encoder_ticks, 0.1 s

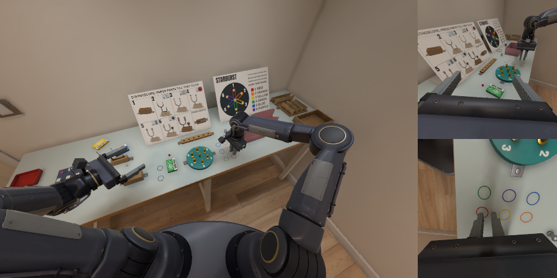R joints 22 58 52 89 114 -74 -74, 521 -137 36, 0 0 -100, 83 55 0, 15. L joints 58 3 2 131 73 71 24, 367 300 204, 77 -59 -24, -63 -77 -12, 110. Torso joints 512. Base. Camera 51 0 673, 66 0 -75, -1 -100 0
2303,2704,2639,3055,3349,1205,1206,15,2713,2080,2072,3541,2875,2860,2326,110,512,0,0,2048

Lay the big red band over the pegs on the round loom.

2314,2722,2660,3059,3326,1194,1120,15,2713,2080,2072,3541,2875,2860,2326,110,512,0,0,2048
